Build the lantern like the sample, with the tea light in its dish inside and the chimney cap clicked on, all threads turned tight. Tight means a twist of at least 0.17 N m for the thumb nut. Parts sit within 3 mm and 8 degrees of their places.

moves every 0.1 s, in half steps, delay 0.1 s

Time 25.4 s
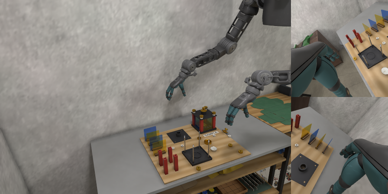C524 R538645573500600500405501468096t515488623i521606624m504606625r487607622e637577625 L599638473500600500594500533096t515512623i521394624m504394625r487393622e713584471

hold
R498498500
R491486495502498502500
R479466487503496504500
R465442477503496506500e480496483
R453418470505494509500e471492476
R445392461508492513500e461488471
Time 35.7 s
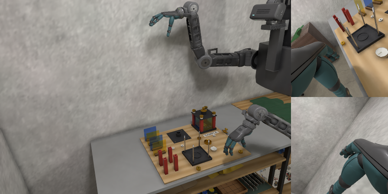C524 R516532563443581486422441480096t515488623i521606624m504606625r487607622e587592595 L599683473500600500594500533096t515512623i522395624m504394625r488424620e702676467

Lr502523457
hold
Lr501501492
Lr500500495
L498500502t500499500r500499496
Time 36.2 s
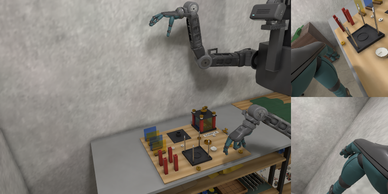C524 R516533563443581486422441480096t515488623i521606624m504606625r487607622e587592595 L599683473500600500594500533096t515512623i524395624m506394625r490461570e702676467

L495502505t500498501i500502501m500502500r500499497
L493504511t500496501i500504501r500499498
L490506517m500502500r500500499
L487506523t500494501
L485506526t500497500i500502500m500502500
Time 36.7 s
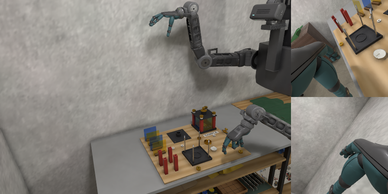C524 R516533563443581487422441480096t515488623i521606624m504606625r487607622e587592595 L598684476500600500594500533096t515508624i524399625m506396625r490460566e700677468

L484508528t500498500i500502500m500505500e484498500
L482508528t500496501i500503500m500503500e480494483
L483508526t500498500i500501500e480494485
L482508528t500497500i500501500m500501500
L482508530t500493501i500503501m500504501r500500499e482498502
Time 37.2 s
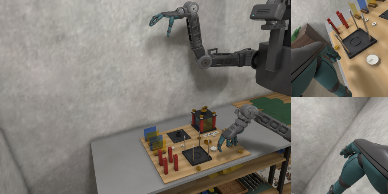C524 R516533563443581486422441481096t515488623i521606624m504606625r487607622e587592595 L593686483500600500594500533087t515503625i524402625m506399625r490460566e696676467

L482508530t500496500i500505500m500505500r500500501e477492487
L482508528t500497500m500505500e479492489
L482508528500502500500m501504499r500500501e481496504
L484508530t500498500i500503500m501505500e479498503
L484508530t500497500i500504500m500505500e475492491
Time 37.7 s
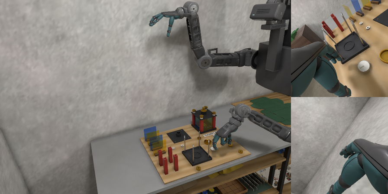C524 R516533563443581487422441480096t515488623i521606624m504606625r487607622e587592595 L588689490500600500595500532077t515498625i524407626m506406625r490460566e690675467

L482508528i500504500m500505500e475492491
L483508526t500497500i500504500m500505500e476492495
L482508530t500497500i500504500m500505500e478494501
L482508530i500504500m500505500e476492499
L485508526t500497500i500504500m500505500e476490495
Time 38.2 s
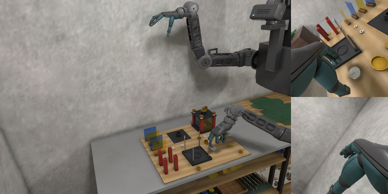C524 R516533563443581487422441480096t515488623i521606624m504606625r487607622e587592595 L584691498500600500595500532065t515494625i524413626m506414625r490460566e684673465

L487506521t500497500i500504500m500504500e479490493
L490504515i500504500e486494498
L493504511t500497500
Lt500497500
L500500502t500501500
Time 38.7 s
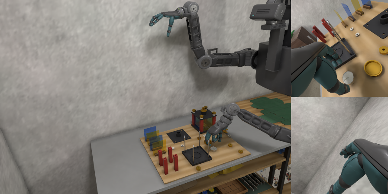C524 R516533563443581487422441480096t515488623i521606624m504606625r487607622e587592595 L581692502500600500595500532057t515490625i524419626m506418625r490460566e679671465

Lt500496500i500503500m500503500r500500499
Lt500500499i500501500m500501500
Lt500493499i500503499m500503499r500500499
L500506500t499500500i500498500m500499500r500500501
L500514500i500498500r500500501
L500528500t500502500
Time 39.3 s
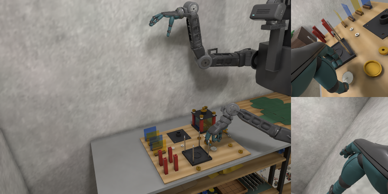C524 R516533563443581486422441480096t515488623i521606624m504606625r487607622e587592595 L581692502500600500595500532050t515486624i524421625m506421625r490460566e679671465

L500538500m500499500
L500542500
L500536500
L500524500
L500514498
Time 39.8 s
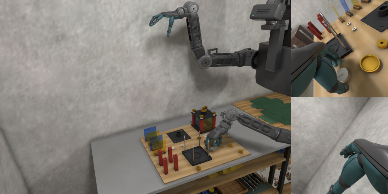C524 R516533563443581487422441480096t515488623i521606624m504606625r487607622e587592595 L581701502500600500595500532054t515487624i524419625m506419625r490460566e681672466

hold
L500502500
Lt500497500i500502500m500502500
Lt500495500i500505500m500505500
Lt500495500
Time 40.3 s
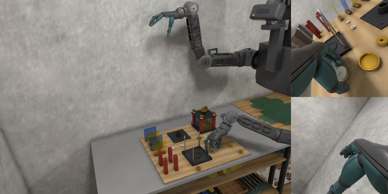C524 R516533563443581486422441480096t515488623i521606624m504606625r487607622e587592595 L581703502500600500595500532053t515487624i524419625m506419625r490460566e682672466

Lt500496500i500505500m500505500
Lt500496500i500505500m500505500
Li500505500m500505500
Lt500496500i500505500m500505500
Lt500496500i500505500m500505500
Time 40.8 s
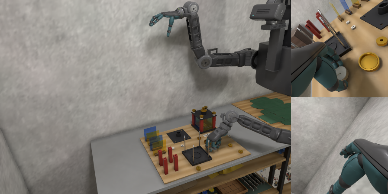C524 R516533563443581486422441480096t515488623i521606624m504606625r487607622e587592595 L581703502500600500595500532038t515481624i524427625m506427625r490460566e682672466

Lt500496500i500505500m500505500
Lt500501500i500505500m500501500
Lt500499500i500501500m500501500
Lt500493499i500502499m500503499r500500499
Lt501487498i499503499m500505498r500500497
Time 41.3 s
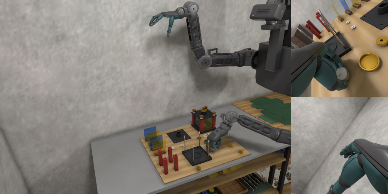C524 R516533563443581486422441480096t515488623i521606624m504606625r487607622e587592595 L581703502500600500595500532033t515480624i524433626m506431625r490460566e682672466

Lt501489498
Lt501489498i499505499m500506498r500500497
Li500506499r500500497
Lr500500497
Lt500489498r500500497
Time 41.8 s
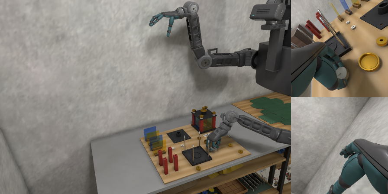C524 R516533563443581486422441480096t515488623i521606624m504606625r487607622e587592595 L581703502500600500595500532031t516477624i524432625m506431625r490460562e682672466

hold
Lr500499497
L500494500
L500484500
L500470502t501489498r500499498
L499458506
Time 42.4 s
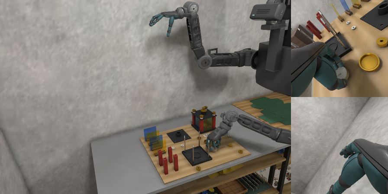C524 R516533563443581486422441480096t515488623i521606624m504606625r487607622e587592595 L581702502500600500595500532030t515477624i524433626m507431625r490459558e682672466

L496452518e471486490
L494454533r500499499e459480489
L490466547500502500500e461484509
L488482559e468494532
L490498561500500500500e473498539
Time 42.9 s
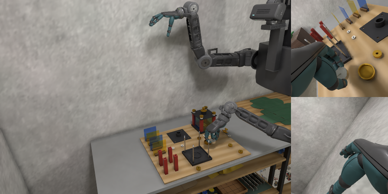C524 R516533563443581486422441481096t515488623i521606624m504606625r487607622e587592595 L579691509500600500595500532030t515477624i524433626m507431625r490457556e674669466

L491508555
L493510537
L495510524
L496508512
hold
